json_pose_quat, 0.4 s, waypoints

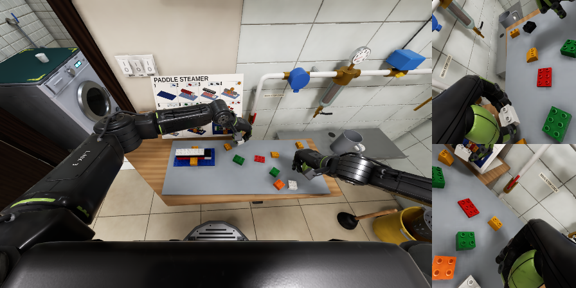R 363 -327 69, 1 0 -100, 98 18 1, 0, tips 22 45 81, 18 48 125, 6 44 74, -10 40 66, -22 39 60. L 496 -111 88, 2 2 -100, -42 91 1, 25, tips 15 -27 124, 24 -68 125, 7 -67 125, -10 -42 56, -22 -42 51. Base. Head 0 54. Camera 96 -2 608, 59 0 -81, 0 -100 0
{"right": {"position": [0.363, -0.327, 0.069], "rotation": [0.003, 0.641, 0.768, 0.004], "gripper": 0.000, "thumb": [0.022, 0.045, 0.081], "index": [0.018, 0.048, 0.125], "middle": [0.006, 0.044, 0.074], "ring": [-0.010, 0.040, 0.066], "little": [-0.022, 0.039, 0.060]}, "left": {"position": [0.496, -0.111, 0.088], "rotation": [0.010, -0.215, 0.977, 0.006], "gripper": 0.025, "thumb": [0.015, -0.027, 0.124], "index": [0.024, -0.068, 0.125], "middle": [0.007, -0.067, 0.125], "ring": [-0.010, -0.042, 0.056], "little": [-0.022, -0.042, 0.051]}, "base": [0.000, 0.000, 0.000], "head": [-0.001, 0.941]}

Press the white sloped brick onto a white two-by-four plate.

{"right": {"position": [0.363, -0.328, 0.070], "rotation": [0.004, 0.641, 0.767, 0.004], "middle": [0.006, 0.043, 0.075], "ring": [-0.010, 0.040, 0.067], "little": [-0.023, 0.038, 0.061]}, "left": {"position": [0.485, -0.078, 0.096], "rotation": [0.003, 0.053, 0.999, 0.005], "gripper": 0.011, "thumb": [0.018, -0.060, 0.111], "index": [0.022, -0.050, 0.120], "middle": [0.005, -0.050, 0.118], "ring": [-0.011, -0.042, 0.056], "little": [-0.021, -0.041, 0.052]}, "head": [-0.004, 0.940]}
